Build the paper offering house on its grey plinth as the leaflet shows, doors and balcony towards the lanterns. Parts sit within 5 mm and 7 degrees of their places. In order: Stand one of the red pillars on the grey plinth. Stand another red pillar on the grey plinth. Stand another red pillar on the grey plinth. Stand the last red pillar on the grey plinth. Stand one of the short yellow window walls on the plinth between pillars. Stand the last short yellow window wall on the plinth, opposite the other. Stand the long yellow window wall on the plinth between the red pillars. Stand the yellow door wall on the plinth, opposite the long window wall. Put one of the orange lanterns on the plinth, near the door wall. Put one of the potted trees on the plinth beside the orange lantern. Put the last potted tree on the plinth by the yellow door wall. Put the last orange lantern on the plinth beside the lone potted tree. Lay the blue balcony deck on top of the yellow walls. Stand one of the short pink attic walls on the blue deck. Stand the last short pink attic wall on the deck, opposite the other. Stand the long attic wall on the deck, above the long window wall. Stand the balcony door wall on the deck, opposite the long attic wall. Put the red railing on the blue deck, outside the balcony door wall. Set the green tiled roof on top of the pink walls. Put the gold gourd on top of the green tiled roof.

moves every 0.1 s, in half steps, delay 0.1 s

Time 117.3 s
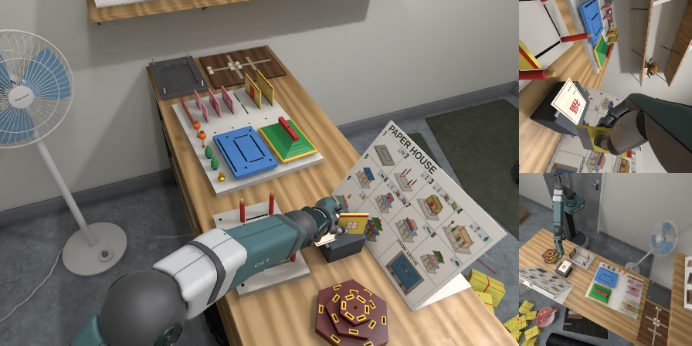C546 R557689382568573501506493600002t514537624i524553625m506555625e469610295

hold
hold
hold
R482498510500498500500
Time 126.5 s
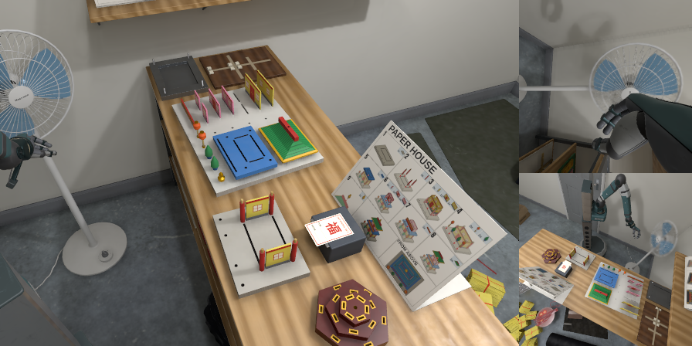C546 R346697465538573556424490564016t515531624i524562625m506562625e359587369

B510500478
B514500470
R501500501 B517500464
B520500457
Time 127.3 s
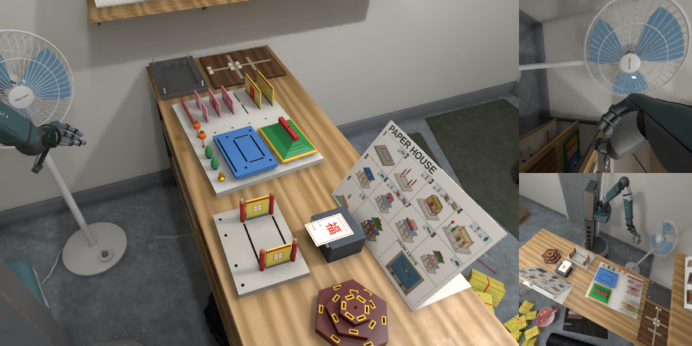C546 R369697480549573547439490579016t515531624i524562625m506562625e362587385

R503500500 B533498425
B535497422
B537497419
B539497417
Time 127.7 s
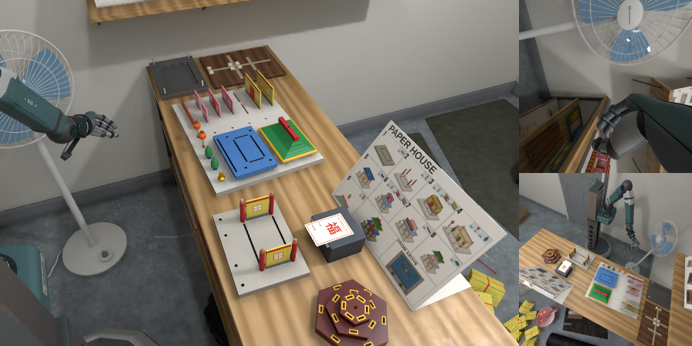C546 R396697489558573535458490590016t515531624i524562625m506562625e369587398

B539497416
B540496413
B541496412
B541496413
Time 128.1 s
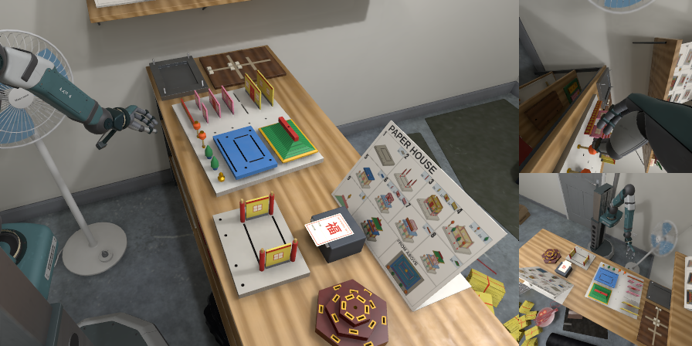C546 R429697492565573520482490598016t515531624i524562625m506562625e380587411

R500500500500500500500 B541496414
B541496415
R501500499 B540496417
B539496419
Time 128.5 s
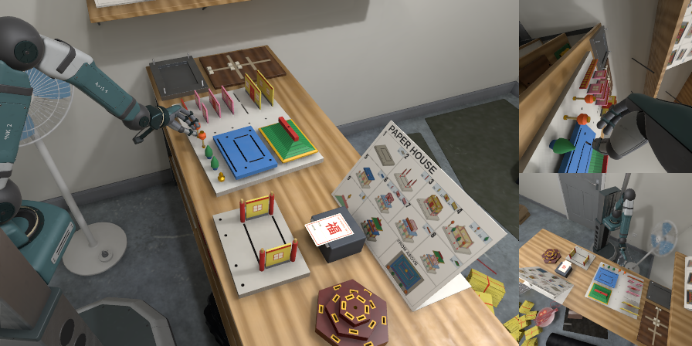C546 R462697487568573503507490599016t515531624i524562625m506562625e394587420

B538496422
B537497426
R500500500 B535497429
B533497432
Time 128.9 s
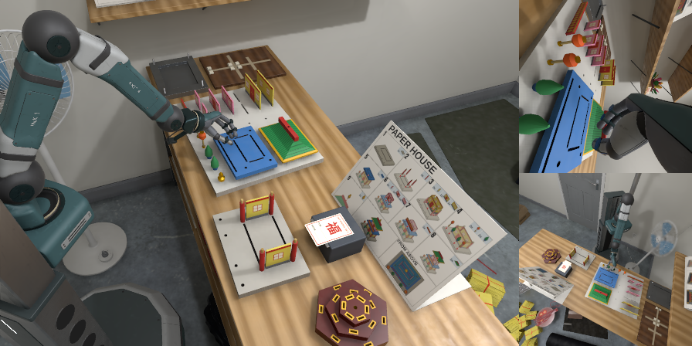C546 R490697475567573487530490595016t515531624i524562625m506562625e409587426

B531497437
R500500500 B528498443
B526498448
B523498453
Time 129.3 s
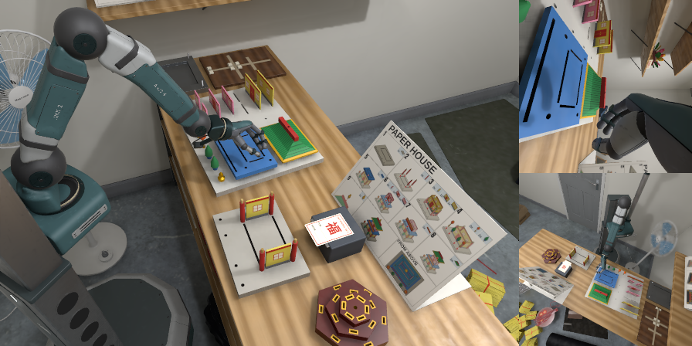C546 R511697461563573475547490587016t515531624i524562625m506562625e421587428

R500500500 B520498459
B517498466
B514498471
B510499478
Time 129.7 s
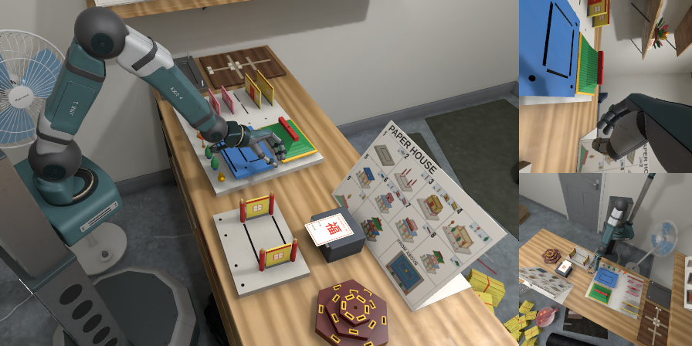C546 R522697450560573467557490581016t515531624i524562625m506562625e429587429

B507499485
R499498501 B503499491
hold
R499500501500500500500
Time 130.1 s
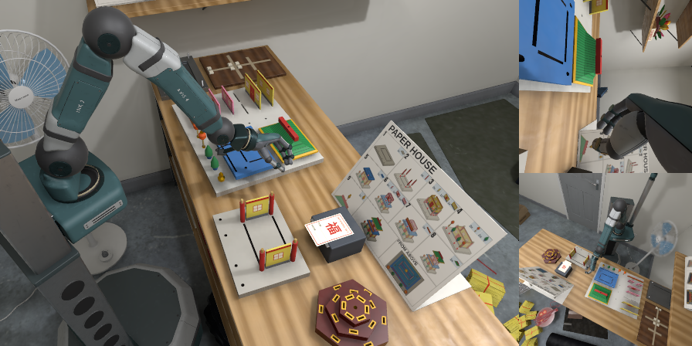C546 R526697448558573465560490579016t515531624i524562625m506562625e430587429

R499500499
hold
hold
hold
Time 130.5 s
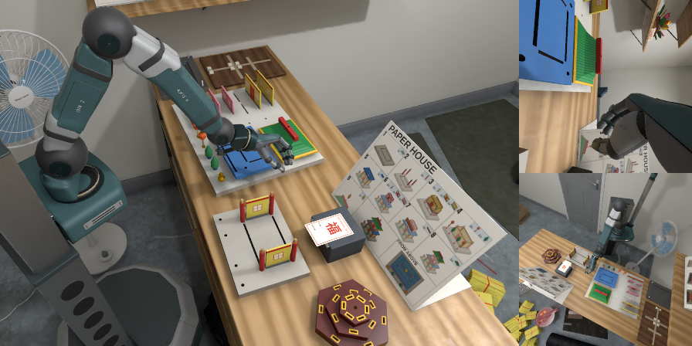C546 R525697447558573465560490579016t515531624i524562625m506562625e430587429

hold
hold
R499500518504500501500 B500500500
R497498540510500504500
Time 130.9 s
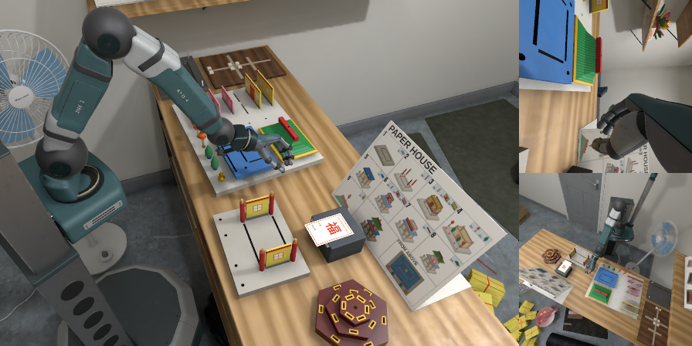C546 R525697448558574466560489579016t515531624i524562625m506562625e430587429

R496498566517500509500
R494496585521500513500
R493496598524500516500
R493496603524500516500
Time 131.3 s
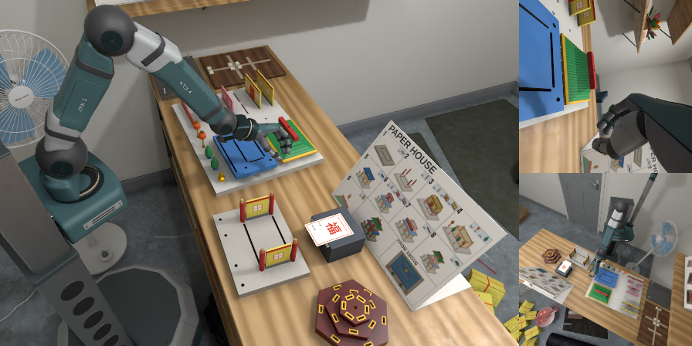C546 R524697465551583477562483577016t515531624i524562625m506562625e430587434

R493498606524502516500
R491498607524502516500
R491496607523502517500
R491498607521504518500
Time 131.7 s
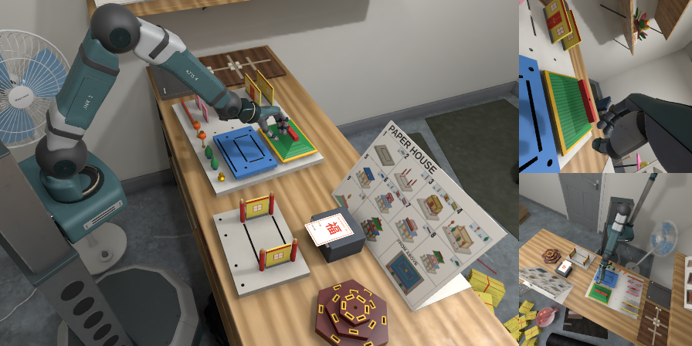C546 R523697487540591491565478572016t515531624i524562625m506562625e431590441

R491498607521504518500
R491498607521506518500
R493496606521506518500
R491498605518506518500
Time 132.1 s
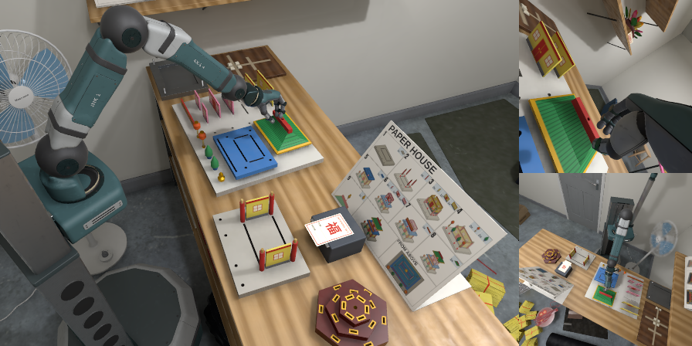C546 R521696510527596504572477566016t515531624i524562625m506562625e433595449

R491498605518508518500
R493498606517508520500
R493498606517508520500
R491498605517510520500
